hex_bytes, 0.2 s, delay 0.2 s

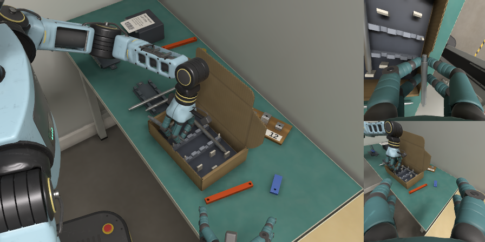R 101 691 294, 24 38 90, 97 -10 -22, 112, tips 19 -66 131, 19 66 131, -19 66 131, -19 -66 131. L -24 878 651, -21 96 -17, -60 -27 -75, 4, tips 19 10 130, 19 -10 130, -19 -11 131, -19 10 130. Base. Camera 1777, 0 78 62, 100 1 0

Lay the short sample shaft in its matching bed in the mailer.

7FD8027FD8008008000008008008008008008008008008008008008008517C18897E47FE860FFF800800800800800800800800800800800800800800800
